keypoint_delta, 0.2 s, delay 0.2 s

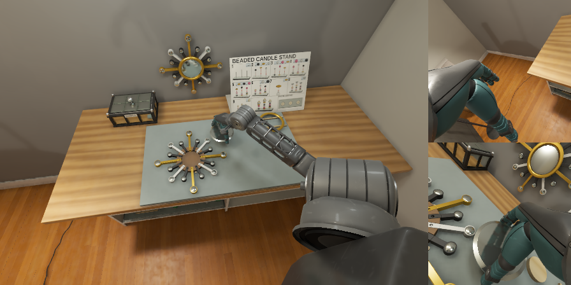R 29 694 566, -6 100 1, -50 -4 87, 96, tips 15 -15 122, 21 108 123, 4 109 124, -12 106 121. L -404 373 -38, 0 100 0, 93 0 -38, 96, tips 15 12 123, 21 -106 124, 4 -106 125, -13 -107 122. Base. Head -68 54. Camera 765, 0 81 59, 100 0 0

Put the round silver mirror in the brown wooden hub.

R422504434497500505501501497t499509501i499492502m500496500r500496501 L500500500 B500500500
